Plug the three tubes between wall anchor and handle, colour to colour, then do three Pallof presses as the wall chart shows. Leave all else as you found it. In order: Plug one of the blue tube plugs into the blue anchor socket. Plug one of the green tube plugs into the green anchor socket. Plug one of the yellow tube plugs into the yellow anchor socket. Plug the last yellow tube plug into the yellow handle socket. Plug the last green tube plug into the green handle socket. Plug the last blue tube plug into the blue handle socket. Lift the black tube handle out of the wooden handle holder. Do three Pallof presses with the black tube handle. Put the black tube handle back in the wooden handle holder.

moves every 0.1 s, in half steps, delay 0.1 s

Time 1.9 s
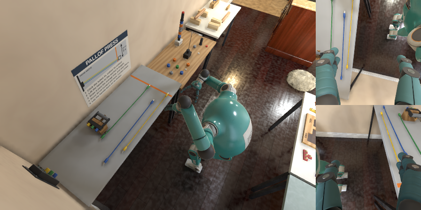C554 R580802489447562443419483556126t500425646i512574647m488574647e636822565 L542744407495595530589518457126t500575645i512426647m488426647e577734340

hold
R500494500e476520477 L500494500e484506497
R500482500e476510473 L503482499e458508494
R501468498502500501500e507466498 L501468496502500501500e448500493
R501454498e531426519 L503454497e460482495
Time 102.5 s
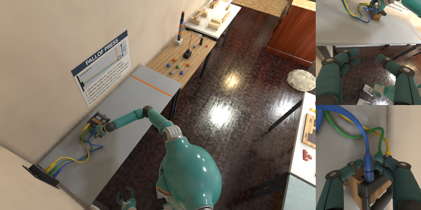C554 R388831411432572514437433540028t500477645i512522646m488522646e494788438 L462810301461552576575470559039t500529645i512472646m488472646e536825229

hold
R503500499
R515484494500498500500m500501500
R530464491498498499500
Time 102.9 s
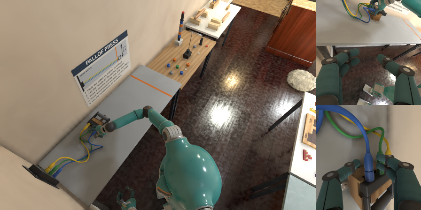C554 R389830411432572514437433540035t500473645i512525646m488525646e494788438 L462810301461552576575470559039t500529645i512472646m488472646e536825228

R539442490492500499500
R544426494482500498500
R555432500472500497500
R572454506465500497500
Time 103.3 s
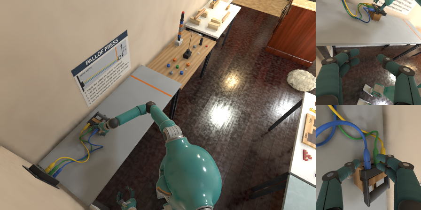C554 R398817409432573507437438546036t500473645i512525646m488526646e499781444 L462810301461552576575470559039t500529645i512472646m488472646e536825229

R590476508463500496500
R603490508463500496500
R607496507463500496500
R609496510463500496500
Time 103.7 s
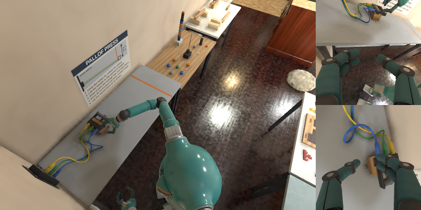C554 R418812410435575486435454561036t500473645i512525646m488526646e519777452 L462810301461552576575470559039t500529645i512472646m488472646e536825229

R608496512463500498500
R608496512465500498500
R611496511465500497500
R609496510463500496500
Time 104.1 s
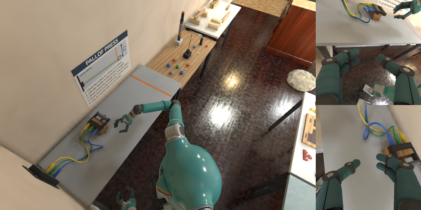C554 R442811412436570467435473571036t500473645i512525646m488526646e546785452 L462810301461552576575470559039t500529645i512472646m488472646e536825228

R602498510465500497500
R595498507468500495500
R581500505472500497500
R564500503477500499500
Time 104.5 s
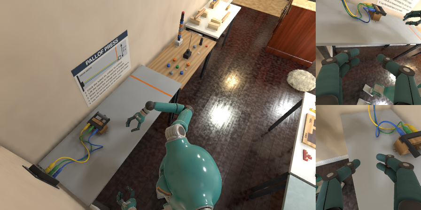C554 R464809414438561451435494575036t500473645i512525646m488526646e571789443 L462810301461552576575470559039t500529645i512472646m488472646e536825228

R537500502488498498500
R514500503494498498500
hold
hold
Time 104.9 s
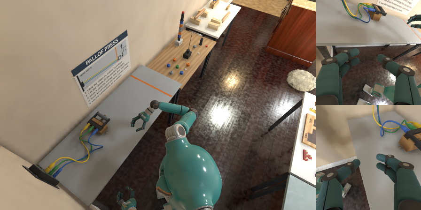C554 R471809414438557446434501575036t500473645i512525646m488526646e579791437 L462810301461552576575470559039t500529645i512472646m488472646e536825228

hold
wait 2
R499502497
hold
hold
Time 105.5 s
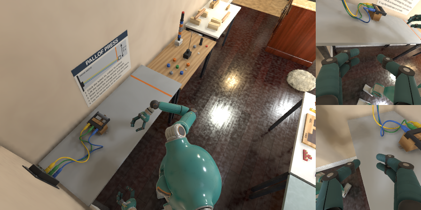C554 R471809414439557446434501575036t500473645i512525646m488526646e579791437 L462810301461552576575470559039t500529645i512472646m488472646e536825228

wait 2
B500498498
B501496496
R499500502 B501494493
B501491491
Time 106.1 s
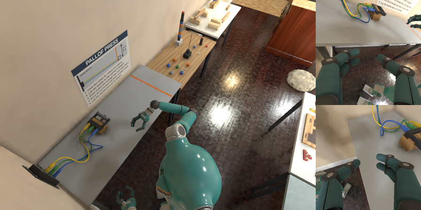C554 R471809415438557446435501576036t500473645i512525646m488526646e579791438 L462809302461552576575470559039t500529645i512472646m488472646e535825229

B501489489
B502487487
B502485484
B502482482
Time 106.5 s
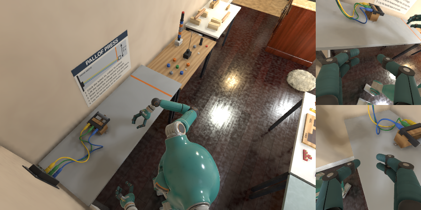C554 R472809422436557448437501578036t500473645i512525646m488526646e581791441 L460810310464552577577470556039t500529645i512472646m488472646e531825234

B503480480
B503478478
B503477476
B503475474
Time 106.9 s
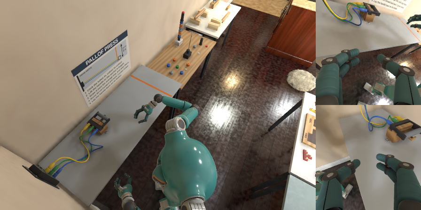C554 R475809435433557452442501581036t500473645i512525646m488526646e586791447 L456810323469552579580470552039t500529645i512472646m488472646e522825244

B503473473
B504471471
B504469469
B504468467
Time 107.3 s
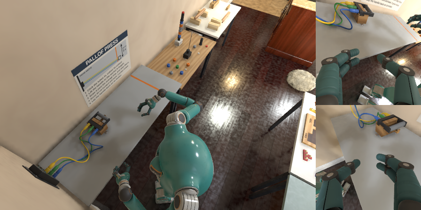C554 R481809452430557458449501586036t500473645i512525646m488526646e592791455 L452810342475552582584470545039t500529645i512472646m488472646e512825258

B504467466
B504466465
B504464464
B504463463
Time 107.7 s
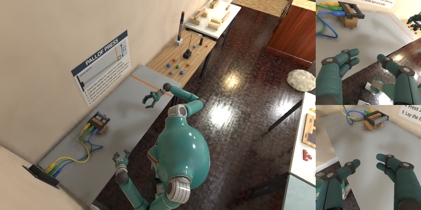C554 R490809472426557465458501591036t500473645i512525646m488526646e600791464 L450810366484552584588470536039t500529645i512472646m488472646e501825276

B504462462
B504461461
B504461460
B504460459
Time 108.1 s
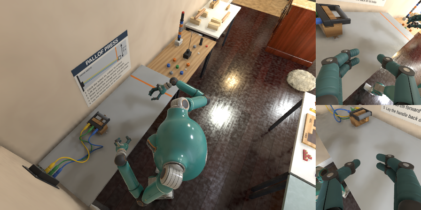C554 R502809494422557474469501595036t500473645i512525646m488526646e611791473 L451810394494552585592470525039t500529645i512472646m488472646e491825298

B505460459
B505460459
B504460459
B504459459
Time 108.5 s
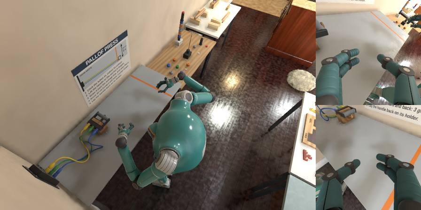C554 R518809516420557484481501598036t500473645i512525646m488526646e624791482 L455810423504552585594470514039t500529645i512472646m488472646e482825323

B504459459
B505460459
B505461460
B504461460
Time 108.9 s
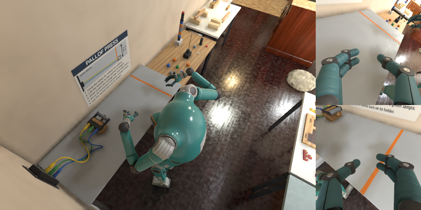C554 R537809536418557494493501600036t500473645i512525646m488526646e638791488 L462810451515552584595470502039t500529645i512472646m488472646e477825348

B504461461
B504462462
B504464463
B504465464
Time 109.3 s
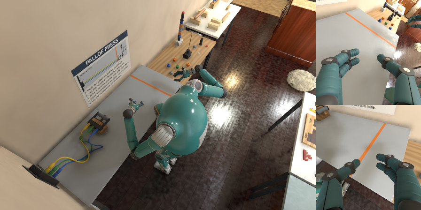C554 R558809552418557504505501600036t500473645i512525646m488526646e651791493 L473810477525552581595470491039t500529645i512472646m488472646e476825373

B504466465
B504467467
B504468468
B504470469
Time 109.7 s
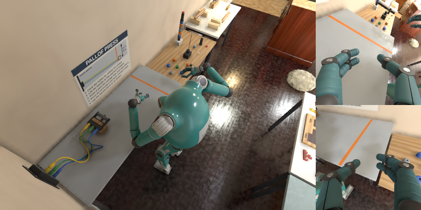C554 R577809565419557512516501599036t500473645i512525646m488526646e664791496 L485810499533552578593470480039t500529645i512472646m488472646e476825395

B503472471
B503473473
B503475475
B503477476
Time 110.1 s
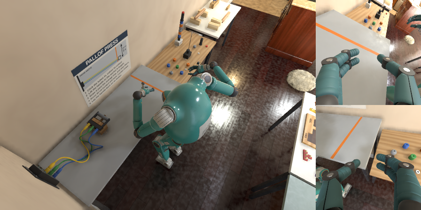C554 R594809573420557520524501597036t500473645i512525646m488526646e675791497 L497810516540552575591470472039t500529645i512472646m488472646e479825414

B503479478
B503481480
B502483483
B502485485
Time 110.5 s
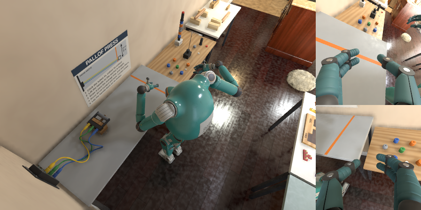C554 R608809579422557525531501595036t500473645i512525646m488526646e683791498 L507810528545552572589470466039t500529645i512472646m488472646e482825428

B502487487
B502489489
B501492492
B500494494
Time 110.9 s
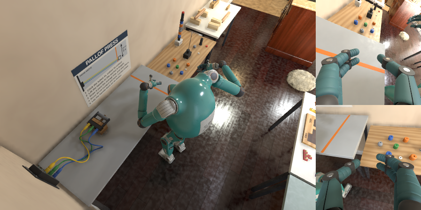C554 R616809582423557528535501594036t500473645i512525646m488526646e688791498 L513810536548552570588470463039t500529645i512472646m488472646e484825436

hold
hold
hold
hold
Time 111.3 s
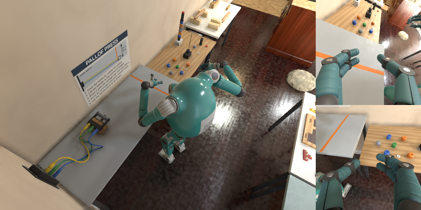C554 R619809583423557529536501593036t500473645i512525646m488526646e690791498 L515810537549552570587470462039t500529645i512472646m488472646e485825438

hold
L497500497499498502500t500501500i500499500m500499500
L475500481492490506500t500503500i500498500m500498500
L451500464485482512500
